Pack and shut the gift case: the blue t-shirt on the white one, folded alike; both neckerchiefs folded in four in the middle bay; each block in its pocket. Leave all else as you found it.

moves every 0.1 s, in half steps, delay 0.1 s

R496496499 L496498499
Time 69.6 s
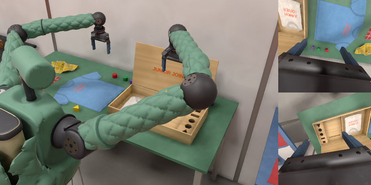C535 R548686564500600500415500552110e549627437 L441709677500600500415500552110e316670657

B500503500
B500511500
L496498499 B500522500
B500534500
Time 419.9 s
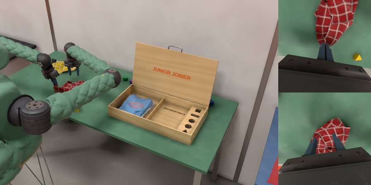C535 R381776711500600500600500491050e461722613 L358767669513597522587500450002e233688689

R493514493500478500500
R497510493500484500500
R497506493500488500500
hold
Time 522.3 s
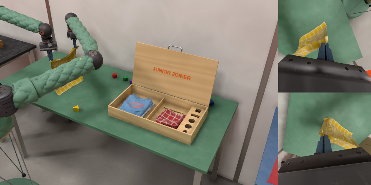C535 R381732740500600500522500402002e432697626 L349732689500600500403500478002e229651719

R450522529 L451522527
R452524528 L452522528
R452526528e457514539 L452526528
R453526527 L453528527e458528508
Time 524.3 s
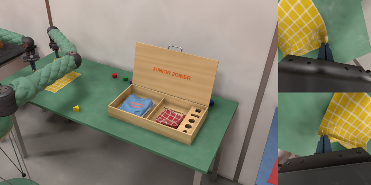C535 R338767767500600500522500402002e396713653 L306767716500600500403500478002e185676720

L499500497
hold
hold
hold
hold
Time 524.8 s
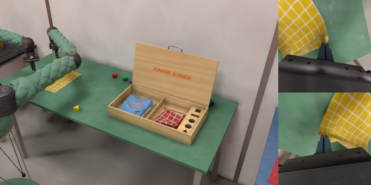C535 R337767767500600500522500402002e395713654 L305767716500600500403500477002e185676720

R507498493 L507496493
R516498487500498500500 L518496488
R528496483 L528498480
R532496480 L534498477
R536498478 L538498475e546494514
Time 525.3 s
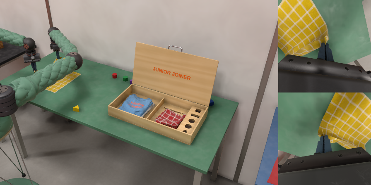C535 R342767764500600500523500403002e400714651 L310767713500600500403500478002e190675722

R537500477500498500500 L539498473500498500500e553496514
R540500476 L539500473e553498514
R538502475 L539502473501498498500
R540504476500498500500 L540504472
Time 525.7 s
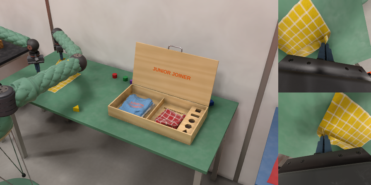C535 R349768761500600500523500403002e408715646 L318768709499600500403499477002e200673724

R538504475e519510486 L540506472500498500500
R540506476e520510484 L539508473
R536510478e516514487 L539510473
R536518478500498500500e515518488 L537516474
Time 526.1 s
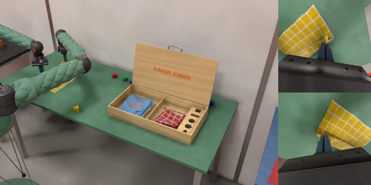C535 R359770755500600500524500403002e415716641 L328771703500600500403500475002e211673726

R533516479 L534518477501498498500
R533520479 L534522477
R532524478 L534524477e555514508
R530526479500498500500 L534526477500498500500
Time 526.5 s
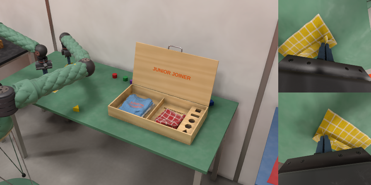C535 R366775752500600500525500403002e420718637 L335775699500600500403500475002e221675727

R530528479 L532526478
R529530481 L530528479
R528530483 L529532481
R523532484 L525534483
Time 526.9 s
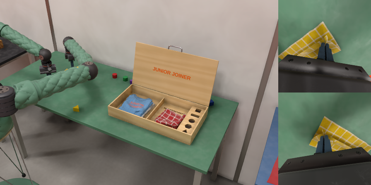C535 R372782748500600500526500403002e425722632 L342782695500600500404500474002e230678728

R520536484500498500500 L522536486
R518536488e499520497 L515534488e536526504
R513530492 L512530489e532520502
R506520494 L507524493
